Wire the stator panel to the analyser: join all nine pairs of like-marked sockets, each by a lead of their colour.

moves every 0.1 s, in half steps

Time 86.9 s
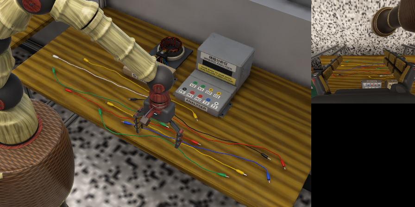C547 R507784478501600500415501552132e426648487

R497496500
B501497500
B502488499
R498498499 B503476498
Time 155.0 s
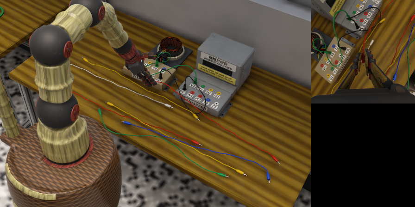C547 R498836606546587516504516401010e448693532

R484442560511476447500
R481452568511476447500e446544506
R478462574514476447500e456544534
R475472579514476447500e463546552
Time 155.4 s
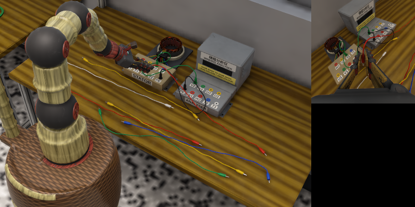C547 R494827620570564532527518405010e437700532

R475480579514476447500
R475488577511476447500e470574565
R478504571513474448500
R484528566513474448500
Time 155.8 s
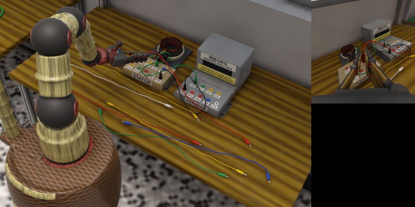C547 R489827636581533548547512413010e431714543

R493552546511476452500
R501564531511480458500
R506570516509482465500
R511574506507486472500
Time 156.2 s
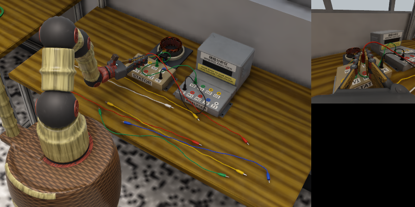C547 R489838643580509559559503419010e431741550

R510562499504490483500
R509544498502496493500
R506520497
hold
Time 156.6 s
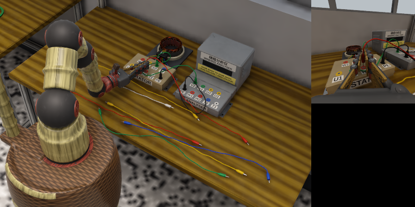C547 R490849644578502562562500422010e433754551

hold
hold
hold
R500500497
R500504497
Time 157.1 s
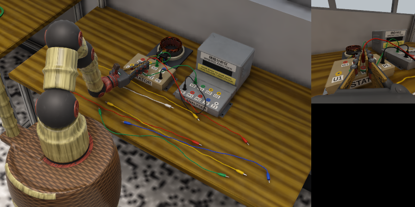C547 R490849644578502562562500422010e433755551

R500506497
R500506497
R500506497
R500506494
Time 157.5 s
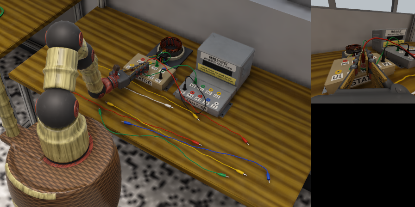C547 R490850644578502562562500422010e433757552

R500506494
hold
hold
R502510496
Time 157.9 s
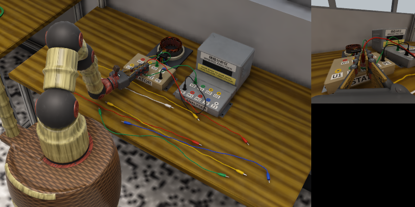C547 R490851643578501562562500422010e433757552

R502520496499500501500
R499530493497500503500
R499536490494498505500
R499542487493498507500
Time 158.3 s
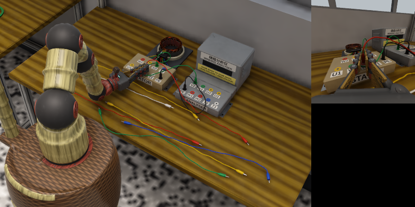C547 R490853644578500562562501422010e433760552

R499550484491498511500
R498550483
R498542486491500508500
R501522489493500504500
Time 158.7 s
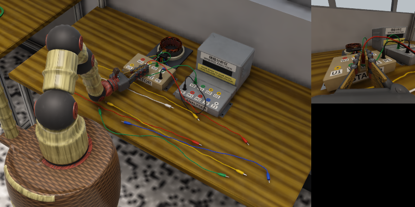C547 R490854644579500562562501421010e433762552

R503504495496500501500
R503500495
R503498495
hold
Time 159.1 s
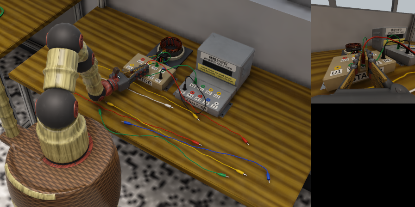C547 R490854644578501562562500422010e433761552

hold
R502498496500500503513
R500498494
hold
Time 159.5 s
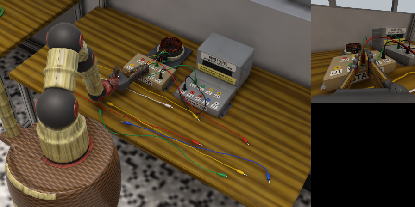C547 R490854644578501562562500422012e433760552

hold
hold
R500494497
hold
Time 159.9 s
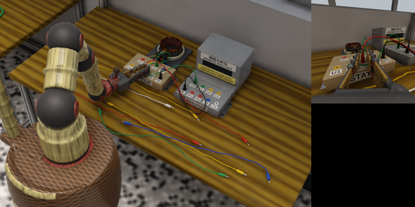C547 R490854643578502562562500422023e433760552

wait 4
R499494496
hold
hold
hold
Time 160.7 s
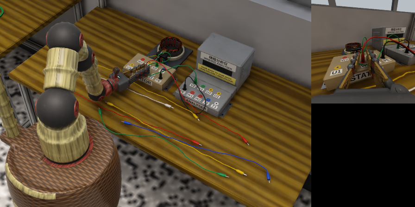C547 R490854643578502562562500422023e433759552

R487492485
R472484472
R455464459505508503500
R447442456512518511500
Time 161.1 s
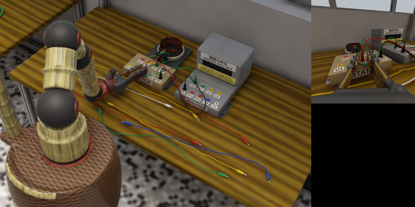C547 R485852638579502561561502421023e429755551

R447418456519528515500
R456402457523536520500
R476394452529546523500
R496398442534552526504
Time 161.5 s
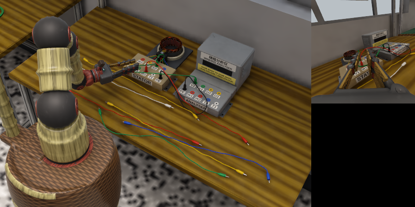C547 R477834629591505542540521411024e419738549

R532426434541560528500
R568458426547566528500
R596486427551570527500
R604498430554570524500
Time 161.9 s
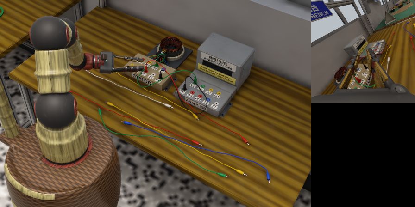C547 R487824616598517504495553415028e423729549

R604504431556570520500
R600506429554570516500
R599506430555568513500
R600506432555568510500
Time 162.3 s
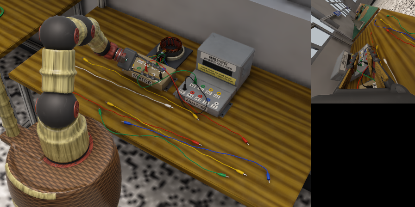C547 R506826604590532472457573447028e438727550

R601504433555568507500
R598504433554570506500
R598506433552570504500
R598506436552570501500
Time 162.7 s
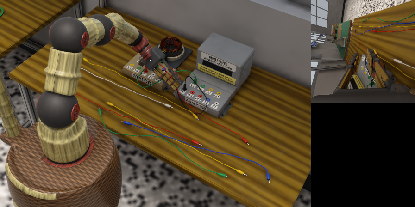C547 R529828589565555447441580511028e456725548

R597506434550570498500
R595506436550570496500
R595506436548570494500
R598506436547572495500
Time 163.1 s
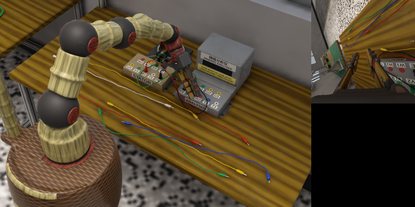C547 R549830577538574444462568563028e474723540

R598506436547572495500
R598506436546572494500
R598504439544574492500
R597504440543574494500
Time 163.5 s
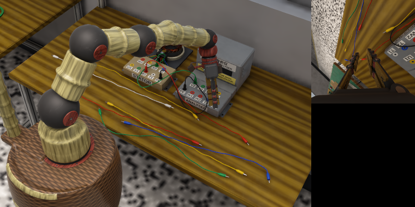C547 R570832564514589457506543590028e491723529

R597508440543574494500
R597508440540570494500
R594518443537564493500
R585536448532558493500
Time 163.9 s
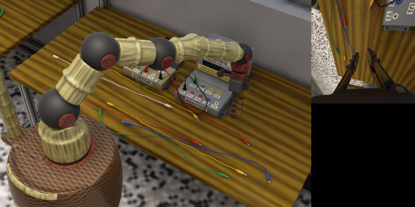C547 R591835552501598481552516584028e506726516

R566566460526550496500
R543590473521540497500
R518594487519530497500
R503580497514522495500
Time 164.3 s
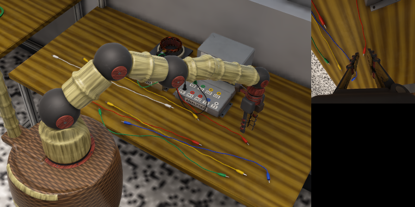C547 R602852546498600497576503565028e515738509

R494554503507512496500
R493534501
R494514500
hold
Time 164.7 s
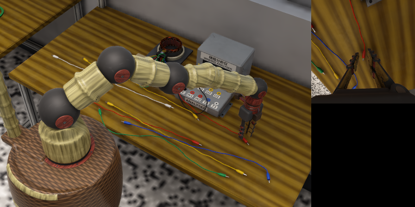C547 R602860546500600500579500561028e515744508

hold
R497496500
hold
hold
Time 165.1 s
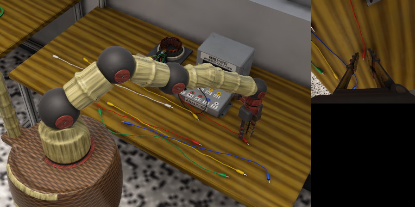C547 R602861546500600500579500561028e515744508

hold
hold
R494494500
R493494501
Re523464514
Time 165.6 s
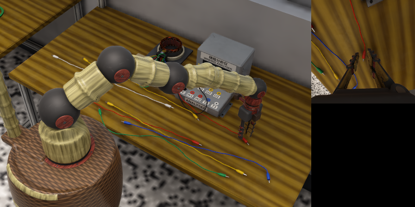C547 R601861546500600500579500561028e515743508

hold
hold
R499496501500510500493
R500498503500518500500
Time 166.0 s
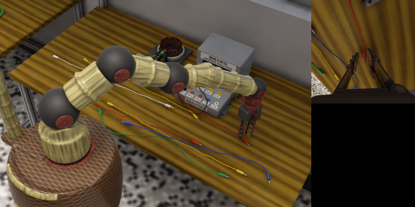C547 R601861546500600500580500559028e515744508

R500500503500522500500
R500502503500520500500
R499512501500514500500
R497524500
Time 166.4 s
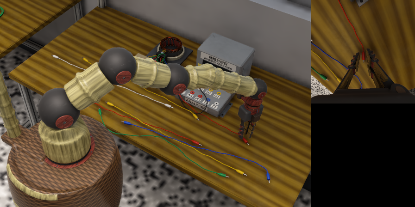C547 R602862547499600500588501548021e516746509

R497528500
R497524500500500497479
R497514500
hold
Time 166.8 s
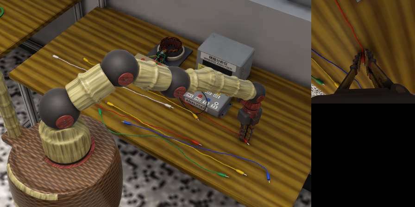C547 R602868547500600500588500548011e516749509

Re526480511
R496498498
hold
R496498498
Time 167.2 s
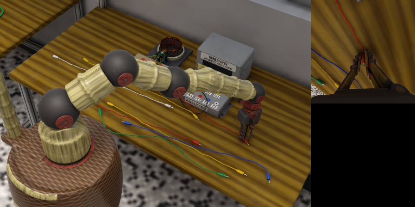C547 R602868547500600500588500548010e516750509

Re526480511
Re526480511
hold
hold
R496480498
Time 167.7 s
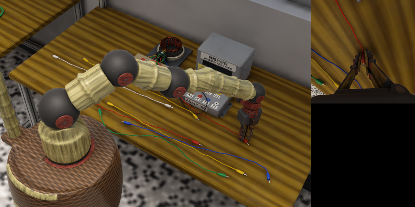C547 R602868547500600500588500548010e516750509

R496456498501500501500
R496424501511502506500
R491404505521504511500
R482390513532506517500
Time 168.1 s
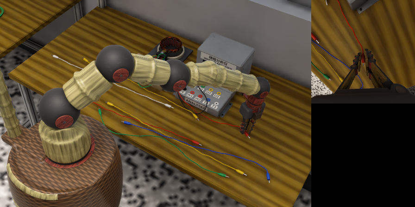C547 R601853548496599509589499546010e516739506

R467388527541506522500
R451396544548510524500
R436410558551512524500
R424428571554514524500
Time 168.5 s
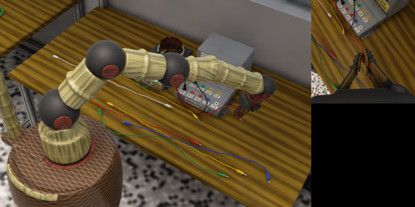C547 R591834557484590541592499539010e514726499

R415446579557514521500
R411462583557516519500
R409470582556520517500
R408474583556522514500
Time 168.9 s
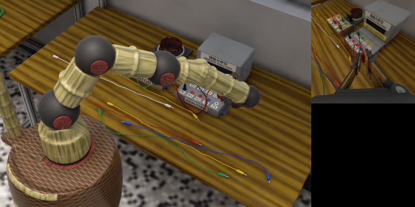C547 R574827574481565573596498527010e506721496

R409476582555526510500
R411478583553528509500
R411482583552532507500
R415498582551534506500
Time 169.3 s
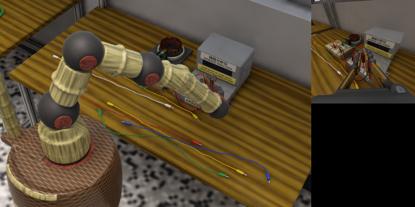C547 R556824591496534594600497506010e494723497

R424522577548536503500
R447560564541536501500
R471588548534536499500
R489594529526530499500
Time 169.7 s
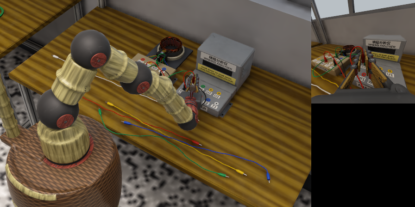C547 R547837604518508598598499482010e486740505

R496582514518524500500
R500554506510514499500
R497534503
R497514503
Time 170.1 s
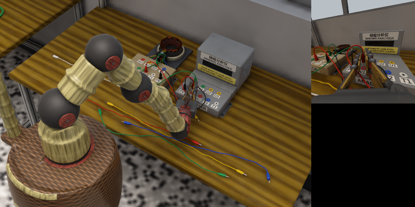C547 R548847605526502596596500474010e486755509

hold
hold
Re548480535
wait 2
Re549480534
R499498499
hold
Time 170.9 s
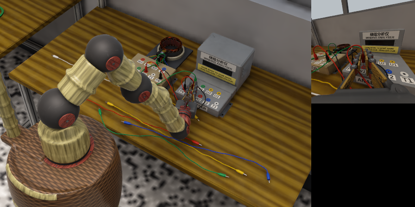C547 R547848605526502596596500474010e486756509

hold
Re548480535
Re548480535
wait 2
R497498500
R497502500e511506509
R499504499e515506514
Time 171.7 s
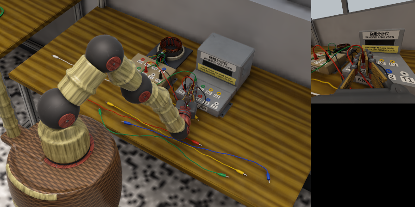C547 R548849605526502596596500474010e486756510

R499506499e516506512
R497506497e514508512
R496506498e512510511
Re508508509
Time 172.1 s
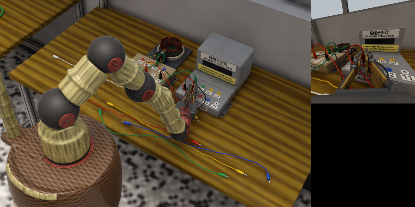C547 R548851605526501597597500474010e489757511

hold
hold
hold
R497510497
R496522496
